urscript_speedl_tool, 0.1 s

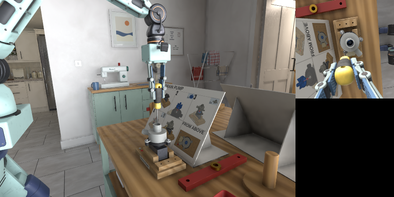R 33 109 635, 0 100 1, -84 0 -54, 31. Base. Camera 374, -1 20 98, 100 4 0

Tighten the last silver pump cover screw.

speedl(in_tool([0.005, 0.010, 0.000, 0.02, -0.03, 2.20]), a=5)
rq_move(214)
set_base([0.000, 0.000, 0.00])
